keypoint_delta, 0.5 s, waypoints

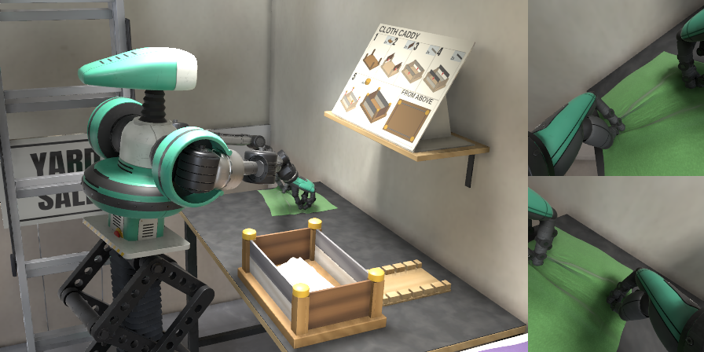R 148 846 2063, -2 99 11, 94 -2 34, 0, tips 12 43 123, 24 47 124, 6 56 124, -10 40 66, -21 39 60. L 93 848 2218, 5 99 -9, -94 2 -34, 0, tips 12 -47 119, 21 -40 122, 6 -60 122, -10 -42 56, -22 -42 51. Base. Camera 1660, 1 34 94, 100 -2 0

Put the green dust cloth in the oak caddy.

R503496500495499500495500500t503502501i500501501m500494501l500500500 L501503501499499498499499498t507479488i495511494m500511496r500500500l501501500 B500500500
